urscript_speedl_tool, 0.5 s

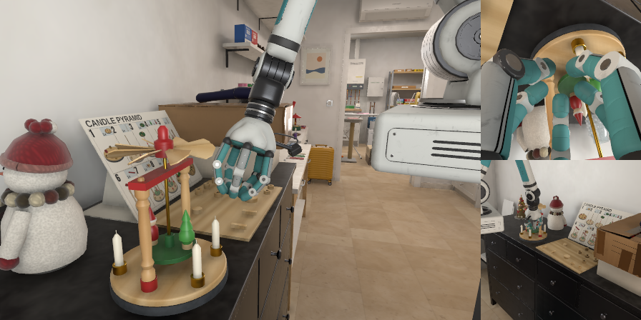R -10 194 578, -30 93 -21, -62 -36 -70, 28, tips 0 -22 146, 21 -7 147, 13 18 146, -13 18 147, -20 -7 147. Base. Camera 1291, 0 22 98, 100 0 0

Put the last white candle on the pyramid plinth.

speedl(in_tool([-0.019, -0.027, -0.036, 0.00, 0.00, 0.00]), a=5)
rq_move(209)
set_thumb([0.000, 0.000, 0.000])
set_index([0.000, 0.000, 0.000])
set_middle([0.000, 0.000, 0.000])
set_ring([0.000, 0.000, 0.000])
set_little([0.000, 0.000, 0.000])
set_base([0.000, 0.000, 0.000])
